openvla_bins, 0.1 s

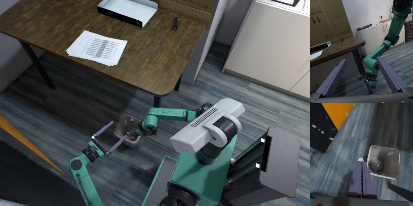R -153 191 1313, -58 36 73, 29 -75 59, 2. L -170 127 951, 65 -58 48, 72 67 -16, 80. Camera 1646, 4 -54 -84

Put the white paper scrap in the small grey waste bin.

128 132 134 128 128 128 1 128 132 134 128 128 128 255
